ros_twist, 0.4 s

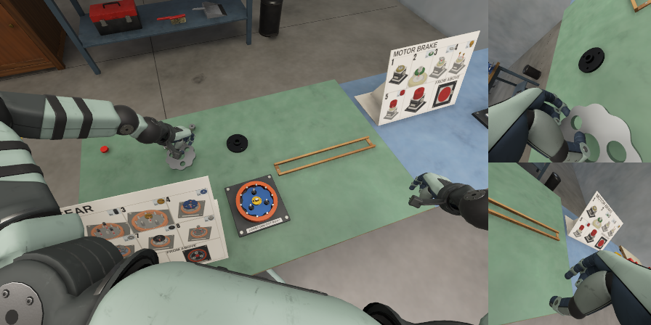R 421 -381 173, 1 0 -100, 98 -18 1, 20, tips 12 16 104, 13 62 105, 5 36 62, -8 34 55. L 486 296 87, -8 2 -100, -95 30 9, 18, tips 14 -16 93, 15 -56 92, 5 -38 53, -8 -36 47. Base. Head 12 60. Camera 120 15 717, 49 10 -87, 21 -98 0

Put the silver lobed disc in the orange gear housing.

right_twist: {linear: {x: 0.000, y: -0.001, z: 0.000}, angular: {x: 0.00, y: 0.00, z: 0.00}}
right_gripper: {position: 0.021}
right_thumb: {thumb_x: 0.000, thumb_y: 0.000, thumb_z: 0.000}
right_index: {index_x: 0.000, index_y: 0.000, index_z: 0.000}
right_middle: {middle_x: 0.000, middle_y: 0.000, middle_z: 0.000}
right_ring: {ring_x: 0.000, ring_y: 0.000, ring_z: 0.000}
left_twist: {linear: {x: 0.084, y: -0.182, z: 0.020}, angular: {x: 0.03, y: 0.07, z: 0.28}}
left_gripper: {position: 0.003}
left_thumb: {thumb_x: 0.000, thumb_y: 0.000, thumb_z: 0.000}
left_index: {index_x: 0.000, index_y: 0.000, index_z: 0.000}
left_middle: {middle_x: 0.000, middle_y: 0.000, middle_z: 0.000}
left_ring: {ring_x: 0.000, ring_y: 0.000, ring_z: 0.000}
cmd_vel: {linear: {x: 0.000, y: 0.000}, angular: {z: 0.000}}
head: {pan: 0.00, tilt: 0.00}
